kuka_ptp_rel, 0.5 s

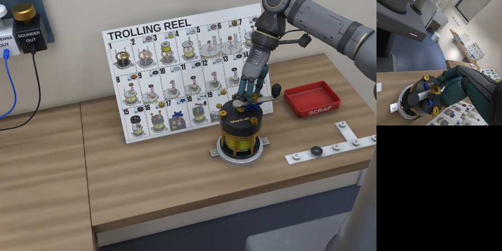R joints 40 79 91 69 -43 98 -92, 490 63 997, 0 0 -100, -58 81 0, 19, tips 14 24 104, 20 55 105, 5 56 105. Torso joints 578. Base. Camera -220 350 1658, 70 -12 -70, -23 -97 -6

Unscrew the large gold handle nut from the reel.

PTP_REL {A1 23.55, A2 -10.64, A3 -1.19, A4 32.75, A5 -4.34, A6 -42.59, A7 53.44}
GRIP(25.6)
SET_thumb({thumb_x 2.2, thumb_y -13.1, thumb_z 2.5})
SET_index({index_x 1.4, index_y 8.7, index_z 1.4})
SET_middle({middle_x -0.9, middle_y 9.2, middle_z 1.3})
